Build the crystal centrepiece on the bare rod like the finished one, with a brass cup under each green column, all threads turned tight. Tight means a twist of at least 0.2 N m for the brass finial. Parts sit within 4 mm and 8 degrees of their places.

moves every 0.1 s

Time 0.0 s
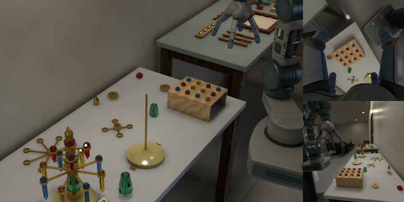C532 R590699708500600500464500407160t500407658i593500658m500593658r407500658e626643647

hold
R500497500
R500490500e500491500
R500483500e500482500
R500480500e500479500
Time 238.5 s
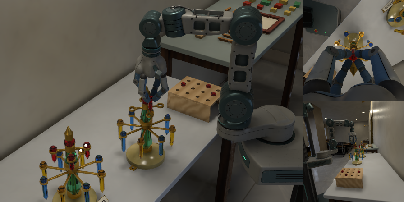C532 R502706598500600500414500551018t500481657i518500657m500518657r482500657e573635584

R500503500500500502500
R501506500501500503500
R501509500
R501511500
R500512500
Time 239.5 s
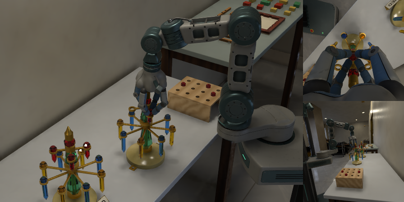C532 R502719598497600501414497551018t500481657i518500657m500518657r482500657e572635584

R500506500t500501499i498500499m500498499r502500499
Rt500499500i501500500m500501500r499500500
Rt500497500i503500500m500503500r497500500
Rt500496500i504500500m500504500r496500500
hold
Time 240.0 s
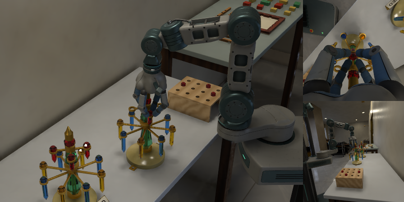C532 R502721598497600501414497551025t500477657i522500657m500521657r478500657e571635584

Ri504500500m500504500r497500500
R500498500m500503500r498500500
R501489500t500499501r498500500
R501478500
R503465501m500501500
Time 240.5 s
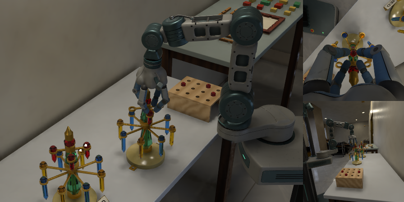C532 R502714598497600501414497551030t500475658i525500657m500524657r475500657e573635583

R506455502500501500500
R514454505500504500500
R522459509500508500500
R530472515500511500500
R537486521499512499500e524505491
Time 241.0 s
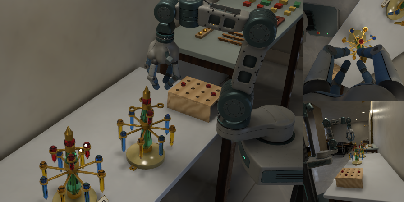C532 R511695602496600502420496560031t500475658i525500657m500525658r475500657e583635582

R540500527499513498500
R539511532499514498500
R536519535499516498500
R533524537499517497500
R530526537499517498500
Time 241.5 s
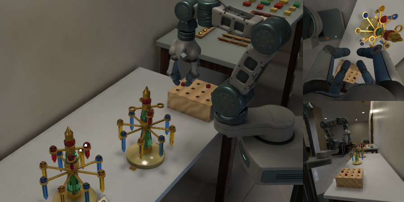C532 R532702620499600500441500581031t500475658i525500657m500525658r475500657e591639577

R528528538500517499500
R526529539500517499500
R524529539500517499500
R522529540501517500500
R522530540501517500500
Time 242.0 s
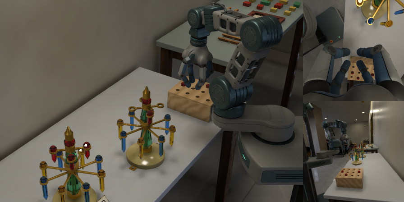C532 R545718641499600499469500595031t500475658i525500657m500525658r475500657e584639580

R521530540501517499500
R520529541501517499500
R519529542501516500500
R520528542501515500500
R520528543501514500500
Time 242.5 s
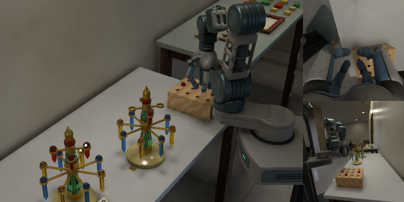C532 R556733663500600499498501600031t500475658i525500657m500525658r475500657e575635600

R520527543501514500500
R521526543501511500500
R521524543501509500500
R522521541
R521518537
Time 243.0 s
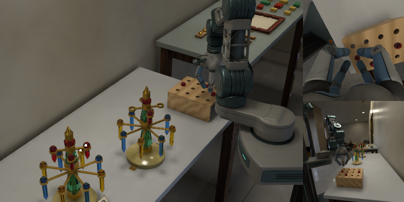C532 R566744684500600499514501599031t500475658i525500657m500525658r475500657e574635627

R517513527
R511508517
R505503508
hold
hold
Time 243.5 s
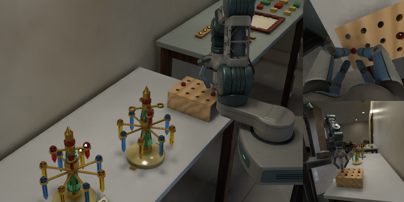C532 R571748692500600500513500599031t500475658i525500657m500525658r475500657e575637637

hold
hold
R500507500
R500513500
R500517500
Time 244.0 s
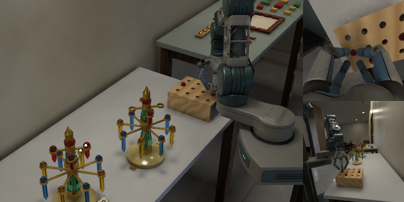C532 R571752692500600500513500599031t500475658i525500657m500525658r475500657e575637639

R500517500t500506500i495500500m500495500r505500500
R500515499
R500512500t500506500i495500500m500495500
R500508500t500506500i495500500m500495500r505500500
Rt500501500i495500500m500495500r505500500
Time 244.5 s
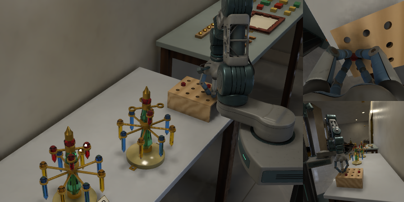C532 R571757692500600500513500599020t500482658i520500658m500521658r481500658e575639644

Ri499500500m500499500r505500500
R500505501t500504498i496500498m500496498r503500498
Rt500507497i492500496m500492496r507500496
Rt500508496i490500495m500490495r508500495
Rt500507497
hold
R500502500m500491496
R500492500
R500480500
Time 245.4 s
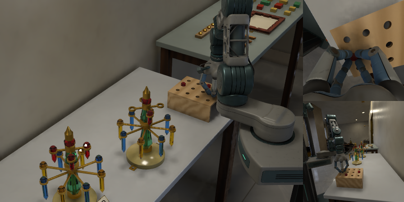C532 R571757692500600500513500599017t500483657i518500657m500519657r482500657e575639643

R500465499
R499456499
R495456494499496500500
R490461488499492500500
R484465479500489500500
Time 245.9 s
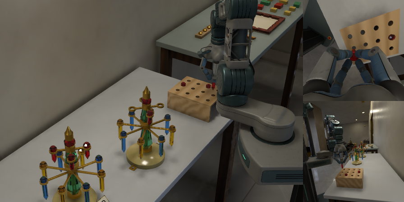C532 R569738690500600500510500600017t500483657i518500657m500519657r482500657e576635627

R478468471500487500500e494498459
R474471465499485499500
R472474464499484499500
R472477464499484500500
R472480463499483500500
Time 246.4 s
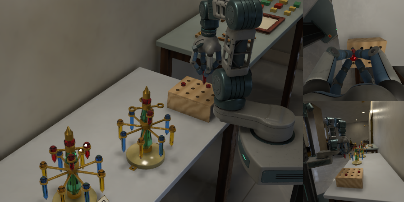C532 R557722674500600500484500599017t500483657i518500657m500519657r482500657e575635605

R471481462500482500500
R470483462500482500500
R470484462499482501500
R470485462499482501500
R470486462499482500500
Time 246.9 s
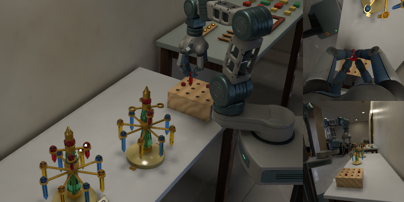C532 R541712653500600500452499588017t500483657i518500657m500519657r482500657e579636591

R470488461499483500500
R469490461500483500500
R469491460500483500500
R469492460499484501500
R469494461499485501500
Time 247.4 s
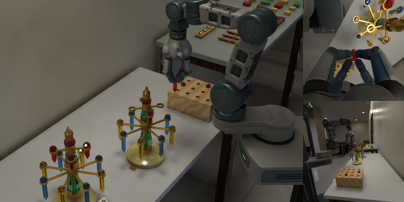C532 R523706629500600500425500566017t500483657i518500657m500519657r482500657e582636587

R471497464499487500500
R474500467500489500500
R481502476500493501500
R488503485499496501500
R495502494499498501500
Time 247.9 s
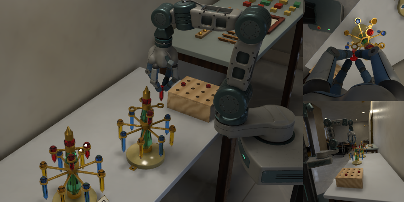C532 R512706614500600500415500552017t500483657i518500657m500519657r482500657e578635587

R498501499
hold
hold
R500504501499500500500
R501509501
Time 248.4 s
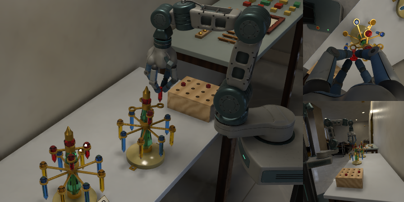C532 R511707614499600499414500552017t500483657i518500657m500519657r482500657e578635587

R501511500499500500500
R501511500
R500512500
R500514500
R500518500
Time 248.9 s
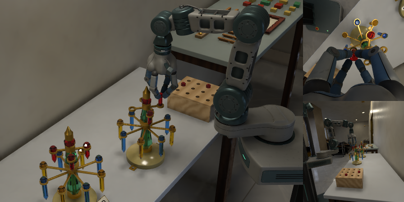C532 R511713614500600498414501552017t500483657i518500657m500519657r482500657e577635588

R500521499
R500518499
R500512500t500505498i493499497m500493497r506499498
Rt500502499i498500499m500498499r502500499
Rt500499500i501500500m500501500r499500500
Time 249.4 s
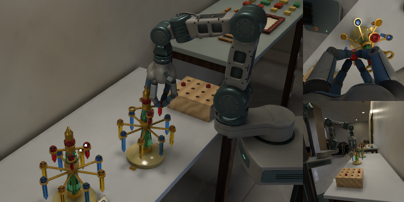C532 R511721614500600498414501552018t500483657i519500657m500520657r481500657e575635588

Rt500497500i503500500m500503500r497500500
Rt500495500i505500500m500505500r495500500
Rt500493500i506500500m500505500r494500500
Rt500495500i504500500m500503500r496500500
R500498500
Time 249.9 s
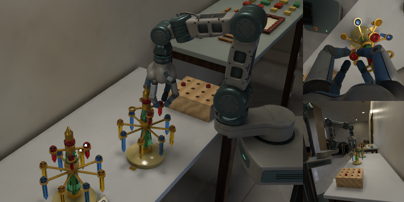C532 R511721614499600498414500552031t500475657i525500657m500525658r475500657e575635588

R500489500
R501480501
R507476506
R515477513
R524484525
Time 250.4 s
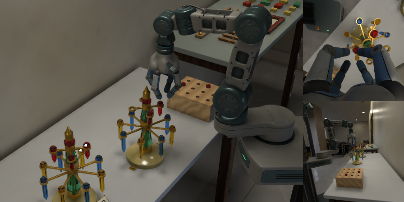C532 R515711616499600499414500551031t500475657i525500657m500525657r475500657e580635587

R530493537500502499500
R530503544500506499500
R526510547500510499500
R521515548501512499500
R517519549501513499500
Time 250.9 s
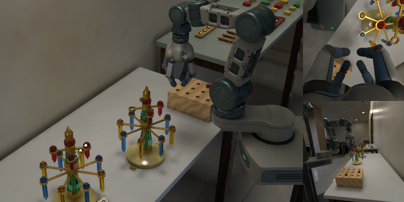C532 R529713639500600498421501562031t500475657i525500657m500525657r475500657e580636591

R513521549501514499500
R511523549501515500500
R508524549501516500500
R507525549501516500500
R505526550501516500500
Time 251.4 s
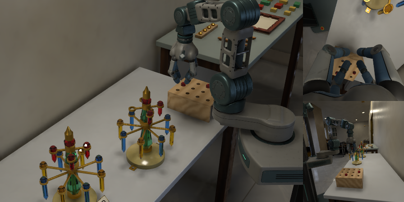C532 R534724663500600498439501579031t500475657i525500657m500525657r475500657e571635610

R504526549501516500500
R502526549501515500500
R502526549502514500500
R503526549502514500500
R504524549501513500500
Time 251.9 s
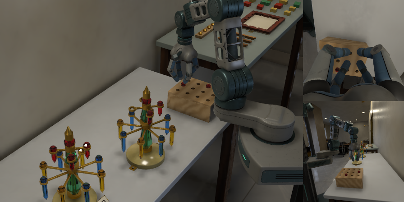C532 R536740692501600499466501594031t500475657i525500657m500525657r475500657e563639636

R505522547501511500500
R506519543501509501500
R505514532501506501500
R503508521
R501504510
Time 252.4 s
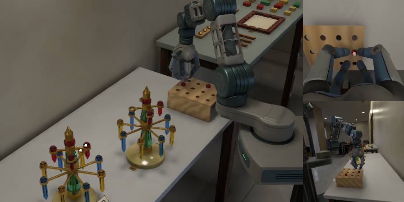C532 R539748712500600499479501598031t500475657i525500657m500525657r475500657e562647654

R500501503
hold
hold
hold
R500506500
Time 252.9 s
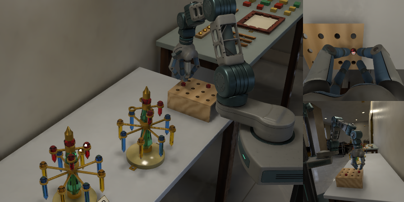C532 R539749712500600500479500598031t500475657i525500657m500525657r475500657e562647655

R500513500
R500517500
R500517500t500505500i495500500m500495500r504500500
R500515500
R500512500t500505500i495500500m500495500r504500500
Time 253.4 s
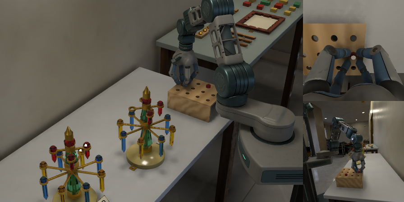C532 R539756712500600500479500598027t500477657i523500657m500523658r476500657e561650658

R500507500t500505500i495500500m500495500r504500500
R500505499t500505500i495500500m500495500r504500500
Rt500503500i495500500m500495500r504500500
R500504499t500502499i498500499m500497499r502500499
Rt500505497i493500496m500493496r506500497
Rt500507497i491500495m500490495r509500496
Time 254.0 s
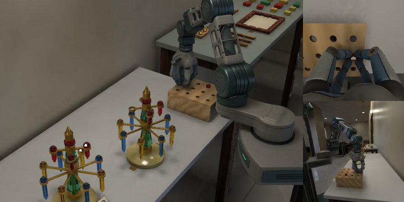C532 R539757713500600500479500598019t500481658i518500658m500519658r481500657e561650658

R500504499t500506497r508500496
hold
R500502499
R500492499
R500479499
R500465500
